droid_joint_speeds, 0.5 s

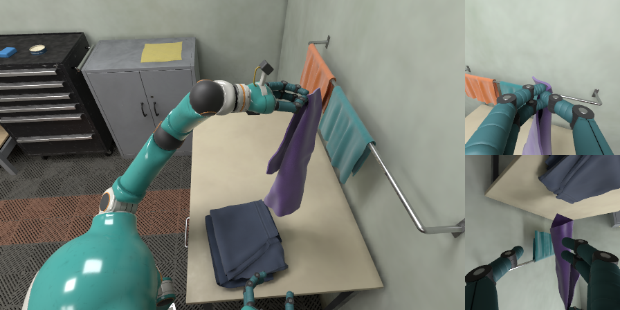R joints 136 119 -71 135 107 -38 -72, 479 -201 1090, 71 60 -38, -64 77 1, 60, tips 0 -39 146, 12 38 147, -12 38 147. L joints 165 44 -60 56 -127 86 -50, 638 88 1433, 98 -1 -21, -1 -100 1, 0, tips 0 5 143, 12 -3 146, -12 3 144. Torso joints 303. Base. Camera 318 -354 1802, 21 64 -74, 95 -32 0

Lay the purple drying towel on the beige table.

[0.05, -0.32, 0.33, 0.22, -0.78, -0.32, 1.13, 0.61, 0.000, 0.011, 0.000, 0.000, -0.010, 0.000, 0.000, -0.010, 0.000, 0.00, 0.00, 0.00, 0.00, 0.00, 0.00, 0.00, 1.00, 0.000, 0.000, 0.000, 0.000, 0.000, 0.000, 0.000, 0.000, 0.000, 0.000, 0.000, 0.000, 0.000]
